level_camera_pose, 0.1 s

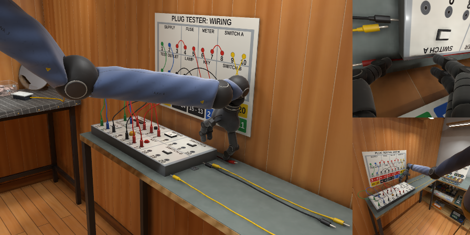R 155 501 1256, -17 92 36, -58 -39 71, 87, tips 0 -54 177, 15 56 178, -15 55 178. Base. Camera 546, 0 30 95, 100 -1 0
R539625564483592536442461571087t500500500i500500500m500500500 B500500500

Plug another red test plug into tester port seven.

R544626556482592536442461572095t500491500
